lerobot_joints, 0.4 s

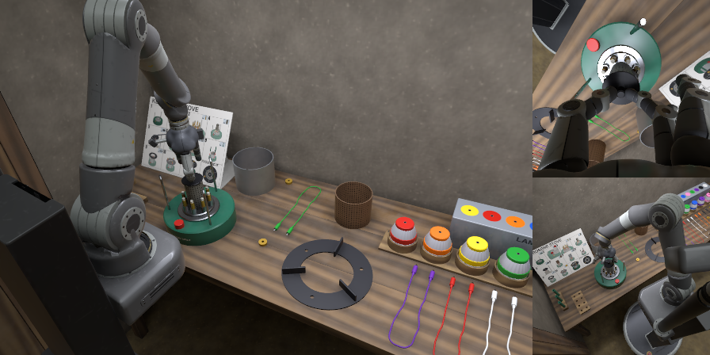R joints -11 23 18 119 -24 47 -22, 468 208 1008, -1 -1 -100, 69 72 -1, 11, tips 0 -19 175, 30 98 175, 0 16 177, -30 98 175. Torso joints 834. Base. Camera -260 -678 1764, 64 50 -58, 57 -82 -8
{"j1.pos": -11.1, "j2.pos": 23.0, "j3.pos": 18.4, "j4.pos": 118.8, "j5.pos": -23.7, "j6.pos": 47.0, "j7.pos": -21.6, "grip.pos": 7, "thumb_x.pos": 0.0, "thumb_y.pos": -18.7, "thumb_z.pos": 175.0, "index_x.pos": 30.3, "index_y.pos": 98.1, "index_z.pos": 175.4, "middle_x.pos": 0.0, "middle_y.pos": 15.5, "middle_z.pos": 177.3, "ring_x.pos": -30.3, "ring_y.pos": 98.0, "ring_z.pos": 175.4, "t1.pos": 834.0, "forward.pos": 0.0, "left.pos": 0.0, "turn_left.pos": 0.0}

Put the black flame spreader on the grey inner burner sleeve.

{"j1.pos": -11.1, "j2.pos": 23.4, "j3.pos": 18.3, "j4.pos": 119.0, "j5.pos": -23.7, "j6.pos": 46.2, "j7.pos": -21.3, "grip.pos": 0, "thumb_x.pos": 0.0, "thumb_y.pos": -12.2, "thumb_z.pos": 172.9, "index_x.pos": 30.3, "index_y.pos": 97.7, "index_z.pos": 175.5, "middle_x.pos": 0.0, "middle_y.pos": 5.0, "middle_z.pos": 173.3, "ring_x.pos": -30.3, "ring_y.pos": 97.7, "ring_z.pos": 175.6, "t1.pos": 834.1, "forward.pos": -0.1, "left.pos": 0.0, "turn_left.pos": 0.0}
